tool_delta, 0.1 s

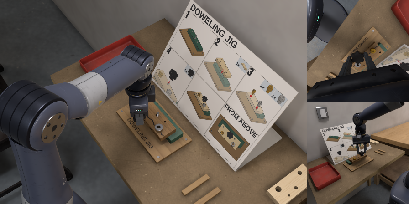R -43 941 621, 0 100 1, -9 -1 100, 38. Base. Camera 1055, 0 82 58, 100 0 0

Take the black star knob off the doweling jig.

R529483517500501541490 B500500500
